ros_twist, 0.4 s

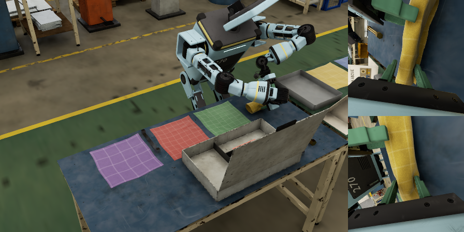R 478 -24 46, -71 9 -69, 70 0 -72, 45. L 455 82 50, 70 -10 -71, -71 2 -70, 47. Base. Camera 1695 -1349 1272, -68 41 -61, 52 85 -1

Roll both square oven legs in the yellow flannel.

right_twist: {linear: {x: -0.001, y: 0.001, z: 0.000}, angular: {x: -0.01, y: -0.01, z: 0.00}}
right_gripper: {position: 0.042}
left_twist: {linear: {x: -0.031, y: 0.019, z: 0.047}, angular: {x: 0.01, y: 0.09, z: 0.02}}
left_gripper: {position: 0.047}
cmd_vel: {linear: {x: 0.000, y: 0.000}, angular: {z: 0.000}}
